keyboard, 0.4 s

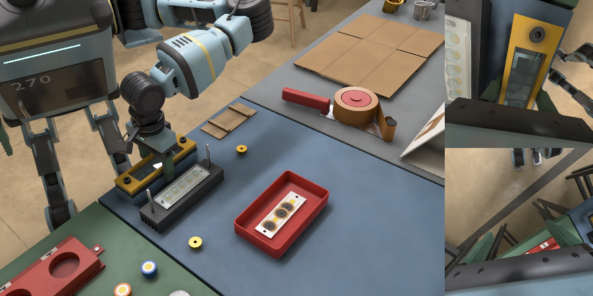R -515 557 633, 0 100 0, 91 0 40, 110. L -184 692 723, 0 100 0, -76 0 65, 61. Base. Camera 715, -4 66 75, 100 5 0

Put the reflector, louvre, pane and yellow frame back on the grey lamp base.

L> r6 x14
